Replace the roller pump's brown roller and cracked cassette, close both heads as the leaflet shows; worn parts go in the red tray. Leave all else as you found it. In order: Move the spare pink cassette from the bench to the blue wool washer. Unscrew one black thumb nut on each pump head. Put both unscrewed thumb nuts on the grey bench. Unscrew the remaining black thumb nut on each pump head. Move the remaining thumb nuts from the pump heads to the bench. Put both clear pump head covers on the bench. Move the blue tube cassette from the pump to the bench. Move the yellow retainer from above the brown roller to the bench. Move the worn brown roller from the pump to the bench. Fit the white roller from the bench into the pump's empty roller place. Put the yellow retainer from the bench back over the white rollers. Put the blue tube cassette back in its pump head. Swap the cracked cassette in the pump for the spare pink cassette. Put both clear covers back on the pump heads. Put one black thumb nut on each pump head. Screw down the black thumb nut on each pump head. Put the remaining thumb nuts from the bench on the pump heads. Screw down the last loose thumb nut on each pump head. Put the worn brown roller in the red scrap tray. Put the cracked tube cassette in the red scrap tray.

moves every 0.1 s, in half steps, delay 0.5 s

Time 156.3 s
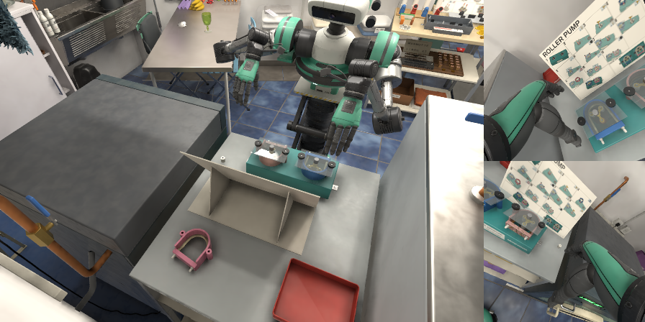C548 R503660487500600500455500411096t515488623i521606624m504606625r487607622l472604602e474654572 L569652412500600500546500589096t515512623i521394624m504394625r487393622l472396602e632667452

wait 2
Ri501500500r500489501l500498501
Ri502500500m501500500r500458494l502476507
Ri502500500m502500500r502437467l506446496
Rm502500500r503450448l507439468
Rr502477457l505462455
Rl501489465
Rl500500486
Rr500500498l500501494
Rr500500498 Lm500502500
Rr500500498 Li498500500m500519499r500511501l500502501
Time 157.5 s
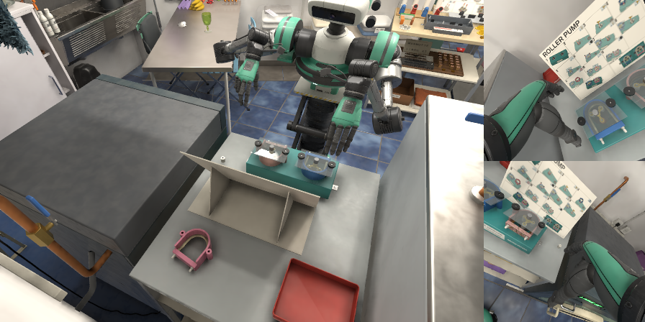C548 R503660487500600500455500411096t515488623i523605624m506606625r489543590l477549597e474654572 L569652412500600500546500589096t515512623i521394624m504394625r487393622l472396602e632667452

Rr500500498 Li496500500m500544485r500542494l502524507
Li495500500m501555462r502563467l506554496
Rr500500498 Lm502541456r503551448l507561468
Rr500501499 Li498500500m502517469r502523457l505538455
Rr500501499 Ll501510466
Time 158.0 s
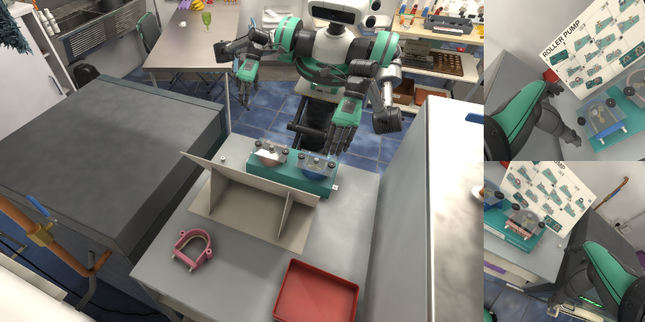C548 R503660487500600500455500411096t515488623i523606624m506606625r490539569l478539561e474654572 L569652412500600500546500589096t515512623i521394624m504394625r487393622l472396602e632667452

Lm500501494l500499484
Ri500498501 Li500501500m500500496r500499495
Rt500506501i500491501m500494500 L489506507497504501500t500494501i500506501m500500497l501500496
Rt500511501i500486501m500488500 L471514517493508503500t500489501i500511501
Rt500511501i501488500m500488500 L452524529491514506500t500488501i500514501
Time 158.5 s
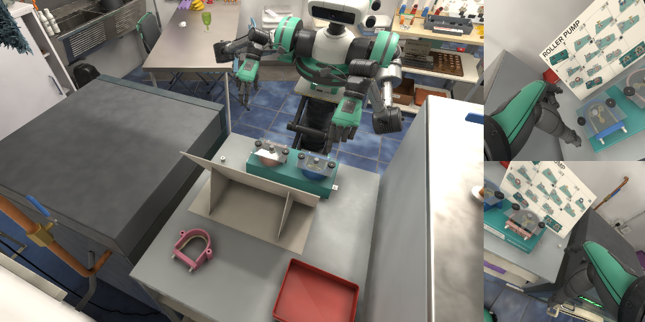C548 R503660487500600500455500411096t515488623i523606624m506606625r490539567l478539560e474654572 L569652412500600500546500589071t515512623i516396624m506456581r490461575l479462577e632667452

Rt500512500i501490500m500488500 L440530536488518509500t500487500i500514500
Rt500513500i500489500m500488500 L438532537488518509500t500487500i500513500
Rt500512500i500488500m500488500 L441530535488518509500t500487500i500513500
Rt500513500i500489500m500488500 L454524530490514508500t500487500i500513500
Rt500511500i500495500m500489500 L468518522492510505500t500489500i500512500
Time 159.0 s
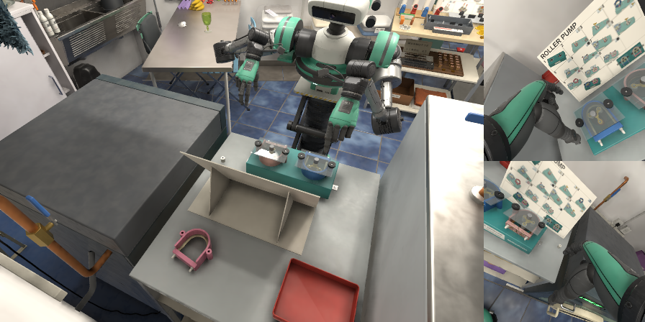C548 R503661487500600500455500411094t515491624i523599626m506603625r490540566l478539560e474654572 L567653413500600499547501588066t515509624i516399625m506456575r490460567l479461560e632669453

Rt500508500i500495500m500495500 L481510512496506502500t500491500i500505500
Rt500502500m500496500 L492504505t500492500i500504500
Rt500499500i500498500m500499500 Lt500496499i500507499m500500499r500500499
Rt501508499i499495499m500494499r500500498l501500498 Lt502477493i503527491m500500497r500500497l500500498
Rt500502500i500499500m500499500r500500499l501500500 Lt500499500i499500500m500501500r501500500l500500501
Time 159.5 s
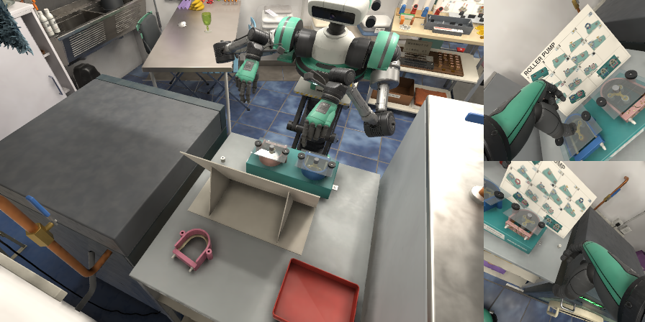C548 R503661487500600500455500411052t515512624i524578626m506581625r490540566l478539560e474654572 L551661423491599488560515579032t515486624i516423625m506456575r490460566l479461559e630676457

Rt500507499i500496499m500496499l500500499 Lt501487497i502509497m500500499r500500499l500500499 B500498503
Rt499497500i500502500m500502500r500500501l500500501 Lt499510503i498486504m500500502r500500502l500500501 B501494511
Ri500502500 B501488522
R497500501 Lr500500501 B502483533
B503477544
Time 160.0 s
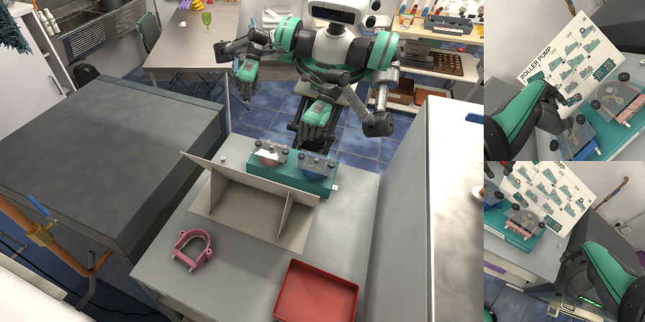C548 R503661487500600500455500411038t515520624i524573625m506573625r490540566l479539560e474654572 L548662424490599487562517577009t516472623i516439623m506456573r490460565l479461559e629677458

B504472553
B505467562
B506464569
B506461575
B507459578
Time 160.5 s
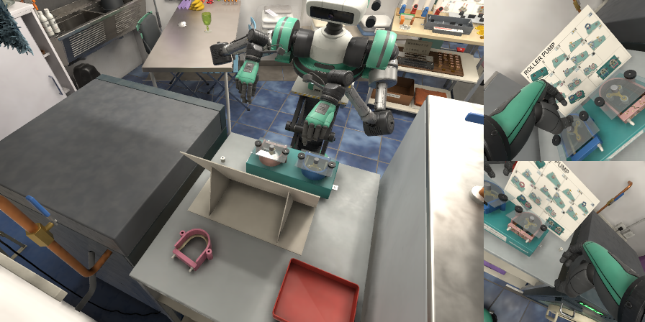C548 R503660483500600500460500408037t515521624i523573625m506573625r490540566l479539560e468654566 L552662423490599486557517580014t515474624i515433625m506457575r490460566l479461559e631677462

B507457581
B507457582
B507458580
B507459577
B506461573
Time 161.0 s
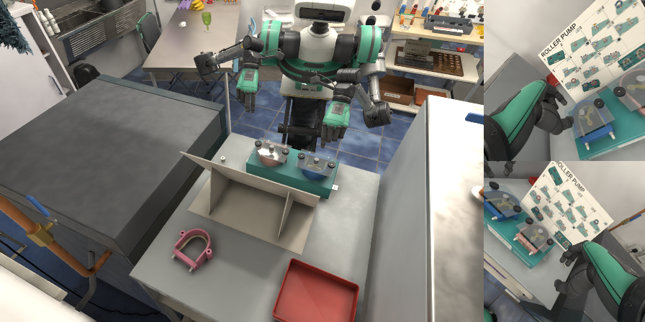C548 R505660467500600500482500402037t515521624i523573625m506573625r490540566l479539560e452654540 L566662420494599484537517591015t515475624i515432625m506457575r490460566l479461559e634677476

B505465568
B505469560
B504473551
B503478541
B502484531
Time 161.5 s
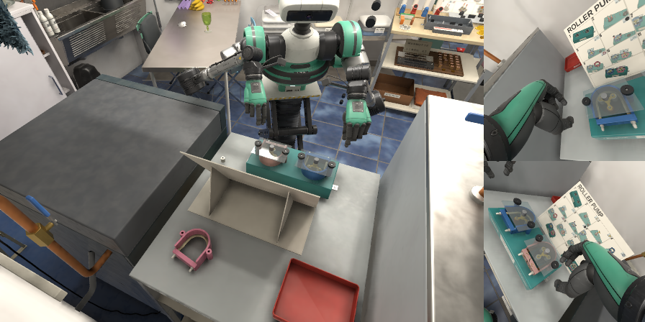C548 R511660450500600500509500400037t515521624i523573625m506573625r490540566l479539560e441654503 L583662421498599483512517598015t515475624i515432625m506457575r490460566l479461559e634677494

B501490520
hold
hold
hold
hold
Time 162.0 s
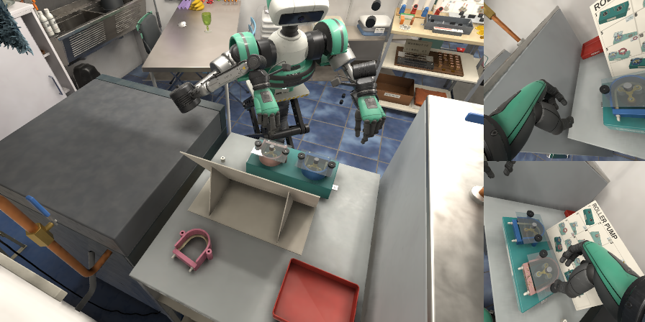C548 R521661437500600500532500405037t515521624i523573625m506573625r490540566l479539560e440654475 L597662425502599483489517598015t515475624i515432625m506457575r490460566l479461559e630677506

hold
hold
R499498497
R500494488502496501500
R500490477501490503500e503494495
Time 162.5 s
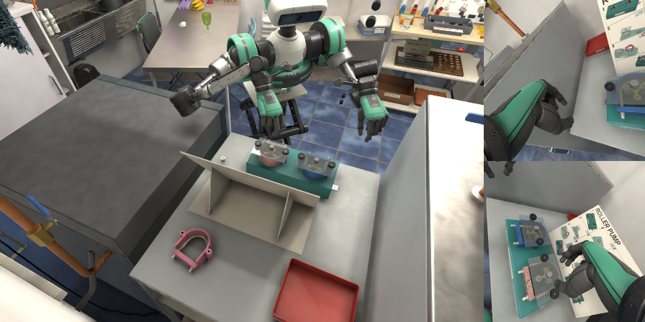C548 R523660435500600500535500406037t515521624i523573625m506573625r490540566l479539560e441654470 L600662426503599483485517597015t515475624i515432625m506456575r490460566l479461559e629677509

R498486461501486505500e506490490
R496482449501482505500e510488487
R494478438500478504500e510486487
R491472427500476504500e508482486
R484468418498472503500e512478484
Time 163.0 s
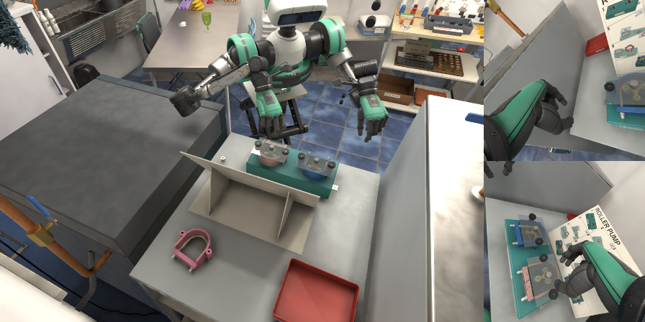C548 R522660434500600501536501407037t515520624i523573625m506573625r490540566l479539560e441654470 L600662426503599483485517597015t515475624i515432625m506457575r490460566l479461559e629677509

R480464410493470503500e515474483
R474460404491468504500e514470485
R467456400487468502500e514466485
R458452400483470501500e513464487
R453452401480472502500e516464486
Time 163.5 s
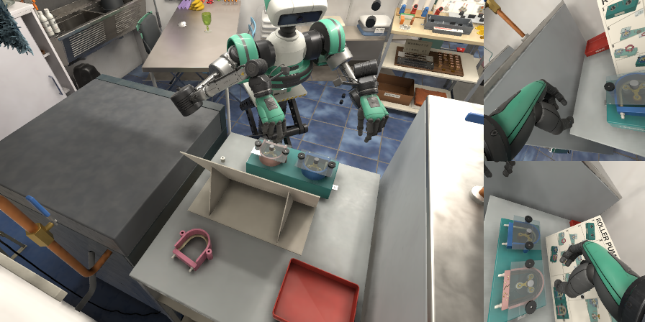C548 R521655420495600501552504414037t515520624i523573625m506573625r490540566l479539560e444650467 L600662426503599483485517597015t515475624i515432625m506457575r490460566l479461559e629677509

R446448404477474503500e513460489
R440448410475478503500e511460493
R435448418472482504500e505460499
R433450429472486504500e505464499
R434454439475488503500e507472500
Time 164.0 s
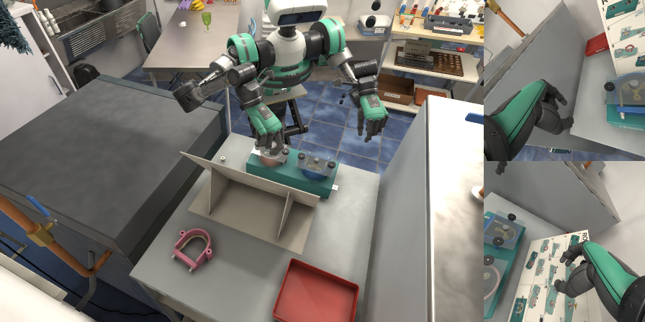C548 R513645394493599491573500432037t515520624i523573625m506573625r490540566l479539560e448642462 L600662426503599484485517598015t515475624i515432625m506456575r490460566l479461559e629678509

R440458449476490504500e506474501
R447464461478494505500e502474501
R457472471484498504500e500482504
R466480482489498503500e501488503
R483488490492498502500
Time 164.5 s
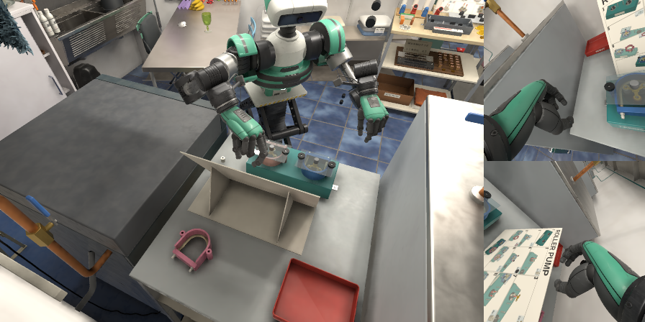C548 R497632370493595469585490449037t515520624i523573625m506573625r490540566l479539560e451632460 L600662426503599483485517597015t515475624i515432625m506457575r490460566l479461559e629678508

R493494496
hold
hold
hold
hold
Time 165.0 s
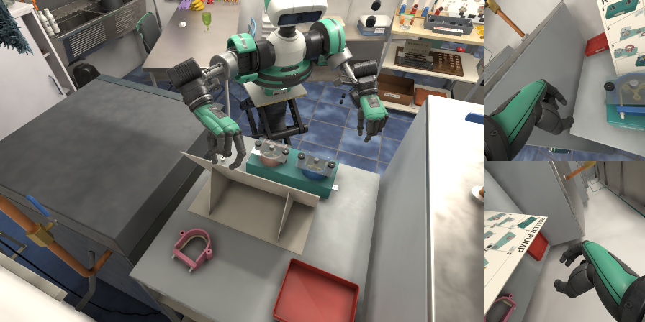C548 R484624360492589454588485456037t515520624i523573625m506573625r490540566l479539560e453626460 L600662426503599483485517598015t515475624i515432625m506457575r490460566l479461559e629677509

R478522501500502500500
R457546502500504500500
R438564502500506500500
R432570501501506498500
R429574501501506498500
R431574502500506500500
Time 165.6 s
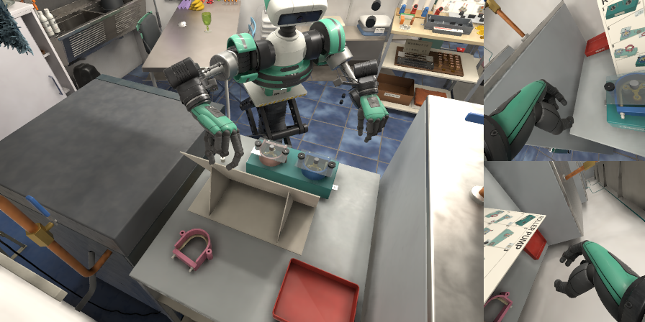C548 R483623359491588453589485456037t515520624i523573625m506573625r490540566l479539560e453626460 L600662426503599483485517598015t515475624i515432625m506457575r490460566l479461559e629677509

R431574502500506500500
R432574501500506500500
R432574501500506500500
R431572502500506500500
R431572502500506500500
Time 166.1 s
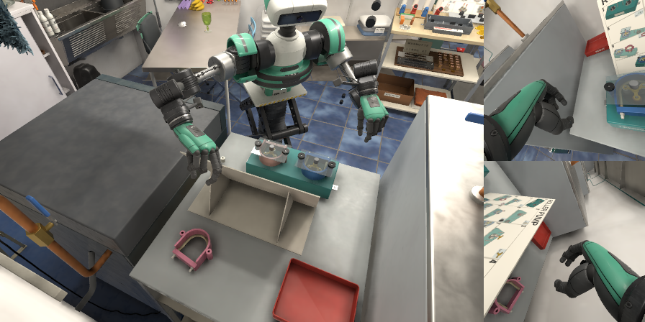C548 R468639360489588453586485452037t515520624i523573625m506573625r490540566l479539560e443633466 L599662426503599483485517598015t515475624i515432625m506457575r490460566l479461559e629677509

R429572501500506500500
R433574499500506500500
R441576497500506500500
R470576491500504500500e504510498
R502570485
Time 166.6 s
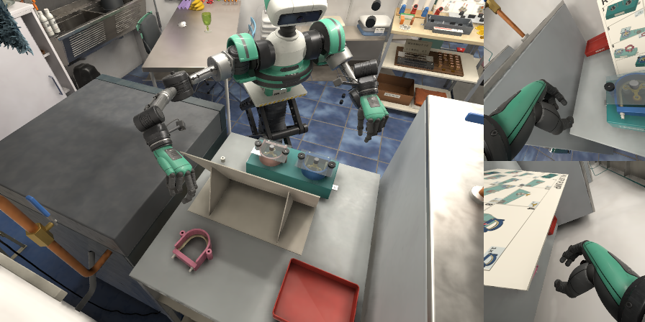C548 R449659360486588454584485447037t515520624i523573625m506573625r490540566l479539560e436639473 L600662426503599483485517598015t515475624i515432625m506457575r490460566l479461559e629677509

R523556481500502500500
R532548482
R534542483
R534540483
R530536485
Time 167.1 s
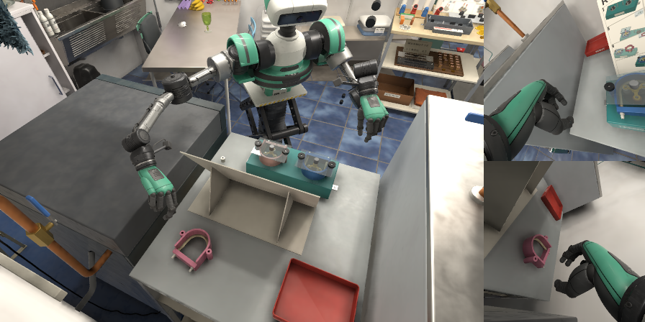C548 R434679360484588455581485443037t515520624i523573625m506573625r490540566l479539560e435643475 L599662426503599483485517597015t515475624i515432625m506457575r490460566l479461559e629677509

R526528488
R514516492
hold
hold
hold
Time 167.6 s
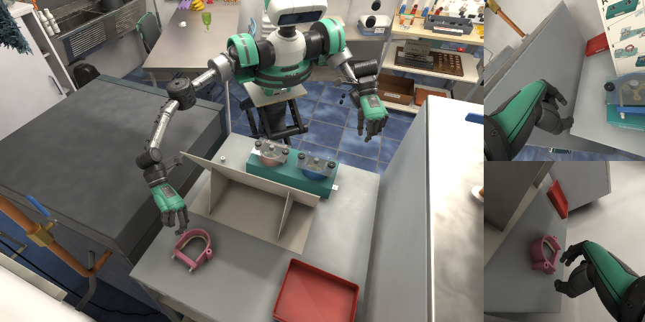C548 R441692355484588455581485443037t515520624i523573625m506573625r490540566l479539560e439647471 L600662426503599483485517597015t515475624i515432625m506457575r490460566l479461559e629677509

hold
hold
R502498501
hold
hold
hold
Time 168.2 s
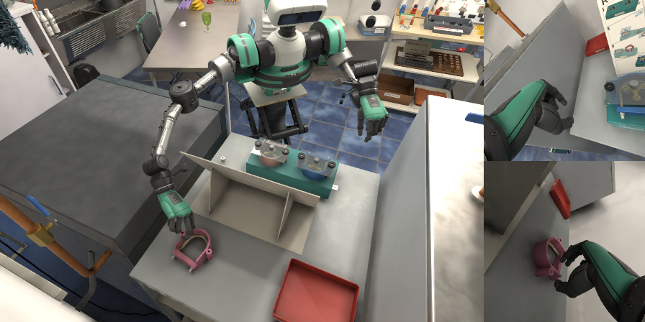C548 R445696353484588455581485443037t515520624i523573625m506573625r490540566l479539560e441648469 L600662426503599483485517598015t515475624i515432625m506457575r490460566l479461559e629677509

R501510505
R504522512500498500500
R505528510
R505530508
R502528504
R502522501
R500512500
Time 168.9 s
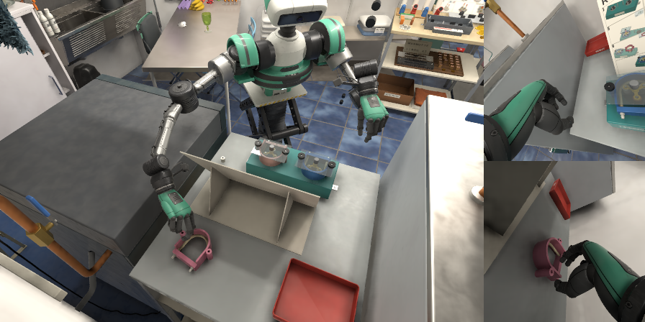C548 R445697354484588455581485443037t515520624i523573625m506573625r490540566l479539560e440649470 L600662426503599483485517597015t515475624i515432625m506457575r490460566l479461559e629677509

hold
hold
hold
Rt500505500i500496500m500496500
hold
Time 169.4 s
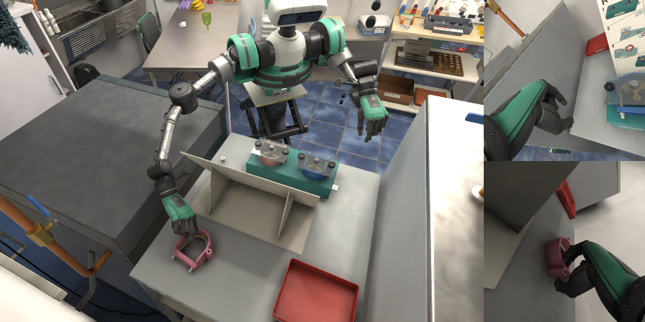C548 R446704356484588455581485443037t515520624i523573625m506573625r490540566l479539560e440651471 L600662426503599483485517598015t515475624i515432625m506457575r490460566l479461559e629677509

Ri500496500m500496500
Rt500503500i500496500m500496500
Rt500503500i500496500m500496500
Ri500496500m500496500
Rt500503500i500496500m500496500
Rt500503500i500496500m500496500
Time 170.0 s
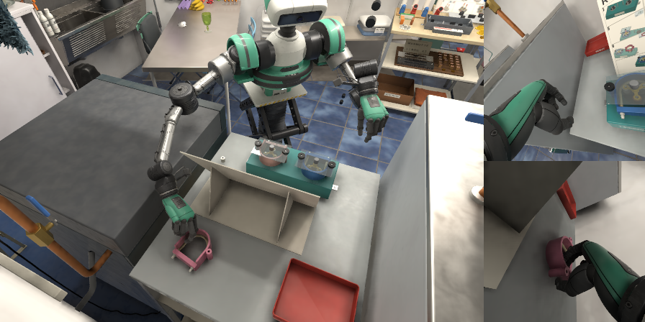C548 R446705356484588455581485443030t515525624i523570625m506570625r490540566l479539560e440651471 L600662426503599483485517598015t515475624i515432625m506457575r490460566l479461559e629677509

Rt500504500i500495500m500498500
Rt500502500i500499500
Rt501509497i499497498m500496498r500500498l500500498
Rt502515495i499494497m500493497r500500497l501500497
R499494502t502516495i499493498
